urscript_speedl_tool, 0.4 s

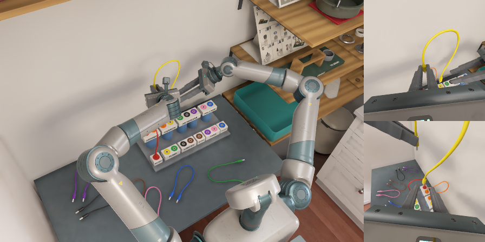R 35 1152 1064, -76 65 -7, -4 7 100, 39. L -77 1051 1010, -26 48 84, 95 0 30, 13. Base. Camera 1559, 3 78 62, 100 -3 0

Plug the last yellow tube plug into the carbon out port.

speedl(in_tool([0.025, 0.000, 0.094, 0.00, -0.01, 0.00]), a=5) # right
rq_move(179) # right
speedl(in_tool([0.000, 0.000, 0.000, 0.00, 0.00, 0.00]), a=5) # left
rq_move(255) # left
set_base([0.000, 0.000, 0.000])
